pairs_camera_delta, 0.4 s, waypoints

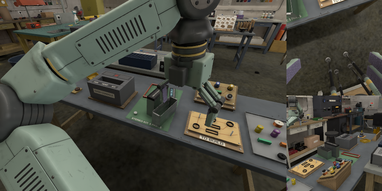R 108 37 352, 13 81 58, 73 31 -61, 120. Base. Camera 545, 0 -82 -58

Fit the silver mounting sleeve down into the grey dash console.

position x=+0 y=+0 z=+0 | base forward=+14 left=+9 turn_left=+0.0
